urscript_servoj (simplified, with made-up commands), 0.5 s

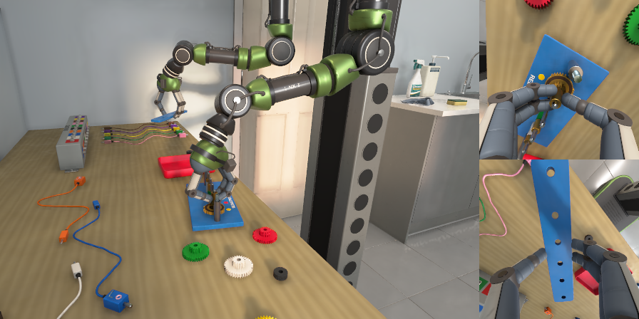R joints 20 -11 105 -15 -58 -156, 424 -368 145, -2 1 -100, -77 64 2, 33, tips 0 -26 145, 12 25 146, -12 25 146. L joints -7 -8 85 -16 -45 -153, 442 195 41, -9 -2 -100, 97 22 -9, 5, tips 0 11 129, 12 -11 131, -12 -11 131. Torso joints 835. Base. Camera 649 807 374, -38 -86 -33, -92 40 2
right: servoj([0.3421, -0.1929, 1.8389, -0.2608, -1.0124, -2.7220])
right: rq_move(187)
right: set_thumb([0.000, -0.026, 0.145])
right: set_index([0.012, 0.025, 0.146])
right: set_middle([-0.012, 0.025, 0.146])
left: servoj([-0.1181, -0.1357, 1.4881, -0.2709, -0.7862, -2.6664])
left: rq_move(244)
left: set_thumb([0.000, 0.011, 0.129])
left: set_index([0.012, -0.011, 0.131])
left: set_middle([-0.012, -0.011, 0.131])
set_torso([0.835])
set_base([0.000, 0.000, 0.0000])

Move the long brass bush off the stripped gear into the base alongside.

right: servoj([0.3421, -0.1932, 1.8405, -0.2606, -1.0134, -2.7224])
right: rq_move(218)
right: set_thumb([0.000, -0.006, 0.138])
right: set_index([0.012, 0.008, 0.141])
right: set_middle([-0.012, 0.009, 0.141])
left: servoj([-0.1195, -0.1628, 1.6224, -0.2472, -0.8899, -2.7015])
left: rq_move(255)
left: set_thumb([0.000, 0.008, 0.127])
left: set_index([0.012, -0.008, 0.129])
left: set_middle([-0.012, -0.008, 0.129])
